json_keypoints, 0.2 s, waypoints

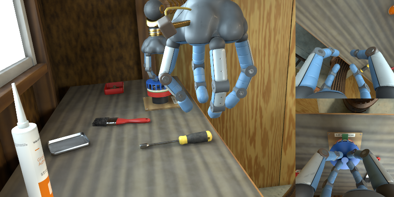R 624 -315 1068, 0 0 -100, 77 63 1, 25, tips 0 -22 177, 22 0 177, 0 23 177, -22 0 177. L 683 409 1205, 0 0 -100, 99 -12 0, 56, tips 0 38 179, 37 0 179, 0 -38 179, -38 0 179. Base. Camera 863 868 1383, -14 -94 -32, -98 18 -9
{"right": {"points": [623.9, -315.6, 1187.6, 607.0, -329.3, 1067.5, 641.7, -300.8, 1067.8], "thumb": [0.0, -21.7, 176.8], "index": [22.2, 0.3, 177.0], "middle": [-0.4, 22.7, 177.3], "ring": [-22.0, 0.3, 177.0]}, "left": {"points": [682.9, 409.7, 1324.6, 720.5, 404.6, 1204.5, 645.0, 413.7, 1204.6], "thumb": [0.0, 37.7, 178.5], "index": [37.4, -0.2, 178.7], "middle": [0.1, -37.9, 179.1], "ring": [-37.6, 0.2, 178.8]}, "base": [0.0, 0.0, 0.000]}

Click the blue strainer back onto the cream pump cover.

{"right": {"points": [623.9, -315.8, 1187.7, 600.1, -335.3, 1067.5, 648.5, -295.5, 1067.8], "thumb": [0.0, -31.4, 177.8], "index": [31.1, 0.3, 178.2], "middle": [-0.4, 31.6, 178.5], "ring": [-30.9, 0.3, 178.2]}, "left": {"points": [682.6, 409.8, 1324.7, 720.2, 404.6, 1204.7, 644.6, 413.6, 1204.8], "thumb": [0.0, 37.8, 178.5], "index": [37.7, -0.2, 178.8], "middle": [0.1, -38.0, 179.2], "ring": [-37.6, 0.3, 178.9]}, "base": [0.0, 0.1, 0.000]}
